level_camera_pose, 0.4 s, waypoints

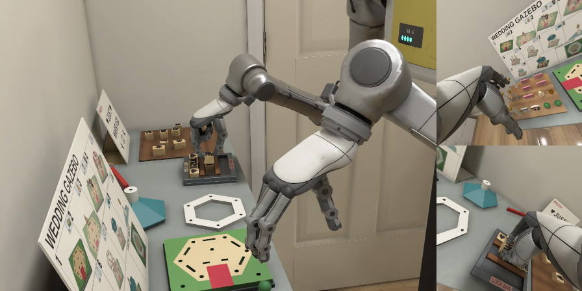R -51 523 1173, 0 100 0, -100 0 -6, 10, tips 16 33 134, 16 68 135, 7 49 68, -11 46 60. L 85 379 574, 0 100 0, 91 0 41, 104, tips 9 10 133, 25 -112 135, 6 -113 135, -11 -113 131. Base. Camera 596, -2 39 92, 100 5 0
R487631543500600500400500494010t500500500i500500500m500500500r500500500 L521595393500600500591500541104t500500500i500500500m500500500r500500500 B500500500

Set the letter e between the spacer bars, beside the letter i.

R487633543500600500400500494000t501509497i501490497
